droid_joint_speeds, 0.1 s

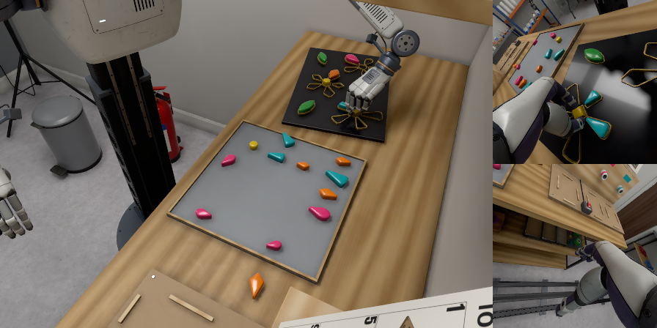R joints 81 125 -147 141 -15 -27 75, 190 -370 85, 0 0 -100, 100 0 0, 96, tips 15 -12 123, 21 106 124, 4 106 125, -13 107 122, -28 104 102. L joints 31 73 -60 64 123 -78 -126, 366 529 32, 0 0 -100, 16 99 0, 9, tips 15 -29 124, 15 -61 125, 6 -45 63, -10 -43 56, -22 -42 51. Torso joints 784. Base. Camera 876 -247 724, -56 40 -73, 60 80 -2

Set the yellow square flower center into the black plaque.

[0.00, 0.00, 0.00, 0.00, 0.00, 0.01, 0.00, 0.00, 0.000, 0.000, 0.000, 0.000, 0.000, 0.000, 0.000, 0.000, 0.000, 0.000, 0.000, 0.000, 0.000, 0.000, 0.000, 0.00, 0.01, 0.00, 0.01, 0.00, 0.01, 0.01, 0.86, -0.001, 0.026, -0.001, -0.005, -0.025, -0.002, 0.000, 0.000, 0.000, 0.000, 0.000, 0.000, 0.000, 0.000, 0.000, 0.000, 0.000, 0.000, 0.00]
